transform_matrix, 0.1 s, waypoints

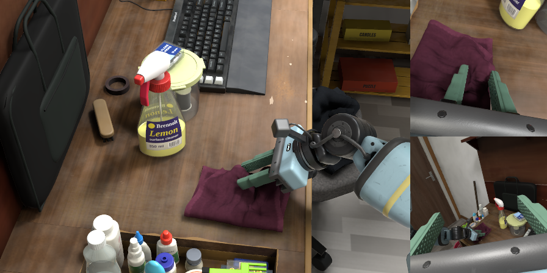R 409 -59 506, 16 98 -7, 99 -16 -2, 110. L 388 393 31, 67 38 -64, 49 -87 -2, 32. Camera -31 969 852, 47 -52 -71, -74 -67 0
right matrix: 0.036 0.987 0.157 0.409 0.068 -0.159 0.985 -0.059 0.997 -0.025 -0.073 0.506; gripper: 0.110
left matrix: 0.563 0.488 0.667 0.388 0.301 -0.873 0.384 0.393 0.770 -0.016 -0.638 0.031; gripper: 0.032

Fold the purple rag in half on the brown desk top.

right matrix: 0.033 0.987 0.158 0.408 0.065 -0.160 0.985 -0.059 0.997 -0.022 -0.070 0.507
left matrix: 0.566 0.479 0.671 0.388 0.296 -0.878 0.376 0.392 0.769 -0.015 -0.639 0.031
